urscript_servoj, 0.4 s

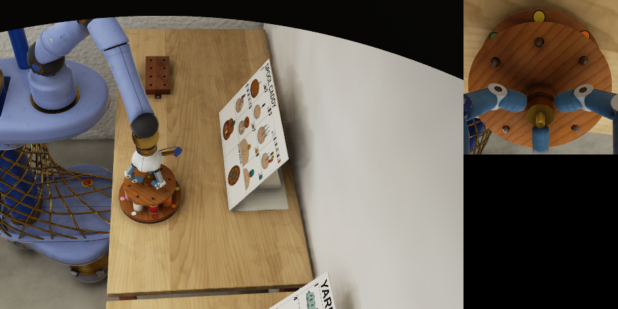R joints 27 34 -25 106 20 44 47, 378 -325 97, 1 0 -100, -33 -95 0, 31, tips 0 -24 132, 20 12 132, -21 12 132. Torso joints 533. Base. Camera 464 -1356 1512, 10 62 -78, 100 -6 7
servoj([0.4632, 0.5886, -0.4309, 1.8483, 0.3474, 0.7722, 0.8219])
rq_move(198)
set_thumb([0.000, -0.024, 0.132])
set_index([0.020, 0.012, 0.132])
set_middle([-0.021, 0.012, 0.132])
set_torso([0.533])
set_base([0.000, 0.000, 0.0000])

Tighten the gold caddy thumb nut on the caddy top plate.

servoj([0.6231, 0.5565, -0.2235, 1.8505, 0.1810, 0.7447, 0.0862])
rq_move(199)
set_thumb([0.000, -0.023, 0.132])
set_index([0.020, 0.011, 0.132])
